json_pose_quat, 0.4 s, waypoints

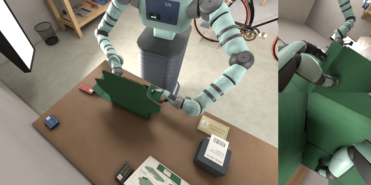R 517 -102 44, 89 -10 -44, 10 99 -4, 0, tips 15 28 91, 17 39 90, 5 39 51. L 469 130 87, 8 -75 -65, 16 66 -74, 54, tips 13 -8 105, 17 -73 106, 4 -74 105. Base. Camera 878 252 761, -49 -27 -83, -42 90 -5
{"right": {"position": [0.517, -0.102, 0.044], "rotation": [0.528, 0.032, 0.847, -0.041], "gripper": 0.000, "thumb": [0.015, 0.028, 0.091], "index": [0.017, 0.039, 0.090], "middle": [0.005, 0.039, 0.051]}, "left": {"position": [0.469, 0.130, 0.087], "rotation": [0.070, 0.056, 0.908, -0.409], "gripper": 0.054, "thumb": [0.013, -0.008, 0.105], "index": [0.017, -0.073, 0.106], "middle": [0.004, -0.074, 0.105]}, "base": [0.000, 0.000, 0.000]}

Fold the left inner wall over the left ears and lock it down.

{"right": {"position": [0.519, -0.103, 0.032], "rotation": [0.545, 0.033, 0.837, -0.039], "thumb": [0.017, 0.047, 0.079], "index": [0.020, 0.027, 0.079], "middle": [0.006, 0.038, 0.053]}, "left": {"position": [0.470, 0.117, 0.072], "rotation": [0.072, 0.043, 0.960, -0.268], "gripper": 0.065, "thumb": [0.012, 0.000, 0.104], "index": [0.018, -0.078, 0.105], "middle": [0.004, -0.077, 0.105]}}
